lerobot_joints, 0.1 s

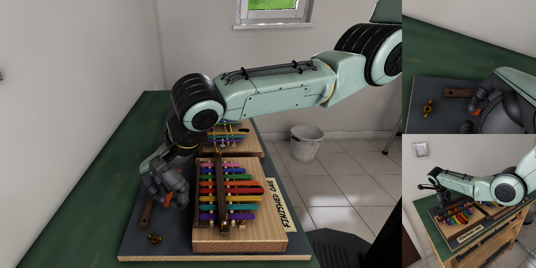R joints -36 28 61 -21 -75 57, 610 331 59, -20 6 -98, 93 -30 -21, 7, tips 23 38 129, 24 75 131, 8 52 89, -13 48 80. Torso joints 797. Camera 431 629 434, 28 -82 -50, -95 -30 -3
{"j1.pos": -36.4, "j2.pos": 28.1, "j3.pos": 61.2, "j4.pos": -21.0, "j5.pos": -75.1, "j6.pos": 57.3, "grip.pos": 6, "thumb_x.pos": 22.6, "thumb_y.pos": 37.8, "thumb_z.pos": 128.5, "index_x.pos": 23.6, "index_y.pos": 74.8, "index_z.pos": 130.6, "middle_x.pos": 8.2, "middle_y.pos": 52.3, "middle_z.pos": 89.3, "ring_x.pos": -13.2, "ring_y.pos": 48.3, "ring_z.pos": 79.5, "t1.pos": 796.8}

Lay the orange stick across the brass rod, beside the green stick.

{"j1.pos": -36.4, "j2.pos": 28.2, "j3.pos": 60.2, "j4.pos": -21.0, "j5.pos": -74.1, "j6.pos": 57.5, "grip.pos": 6, "thumb_x.pos": 22.7, "thumb_y.pos": 37.9, "thumb_z.pos": 128.5, "index_x.pos": 23.4, "index_y.pos": 74.7, "index_z.pos": 130.5, "middle_x.pos": 8.2, "middle_y.pos": 52.4, "middle_z.pos": 89.5, "ring_x.pos": -13.2, "ring_y.pos": 48.2, "ring_z.pos": 79.0, "t1.pos": 796.8}
